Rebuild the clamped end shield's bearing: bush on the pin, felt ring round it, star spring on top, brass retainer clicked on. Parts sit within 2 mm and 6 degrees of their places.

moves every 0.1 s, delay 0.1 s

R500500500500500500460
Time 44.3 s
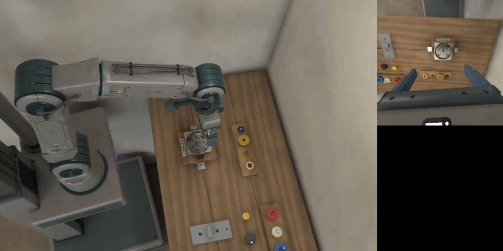C567 R507750356500600500471500596110e422676343

R503502500500495500460
R508504499500487500460
R516510498500479500460
R525516497500473500460
R535523497500467500500
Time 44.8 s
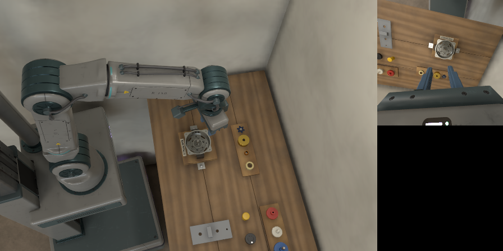C567 R512753356500600500452500588025e425676344

R542530496500463500500
R545536495500461500500
R545540495500460500500
R541543496500459500500
R536546497500460499500
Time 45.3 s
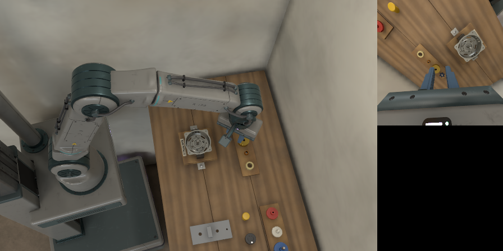C567 R533770354499600500408499540024e448683346

R527545497500462499500
R518541498500465499500
R509532499500470499500
R504523500500475500500
R501512500500484500500
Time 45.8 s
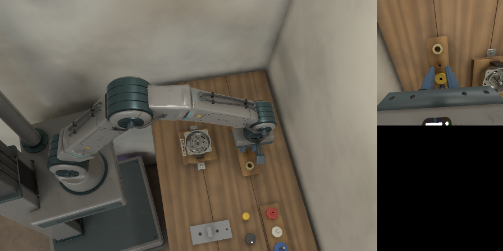C567 R543790353500600500402500480024e465692343

R500505500500493500500
hold
hold
R500501500
R501507500
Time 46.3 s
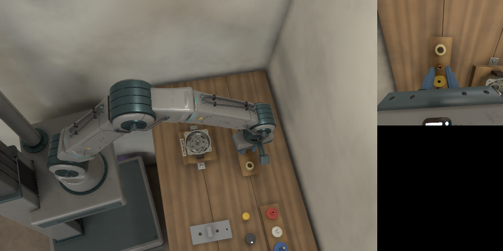C567 R543792353500600500405500470024e466693342

R501513500
R501514500
R500510499
R499506500
R500502500
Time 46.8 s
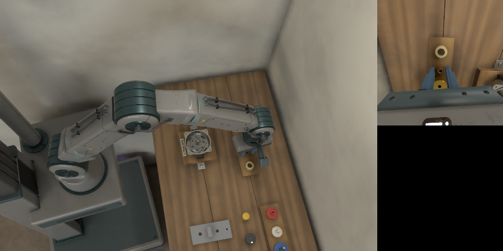C567 R544797353500600500405500470024e468695342

hold
R500499500500500499475
R500500500
hold
hold
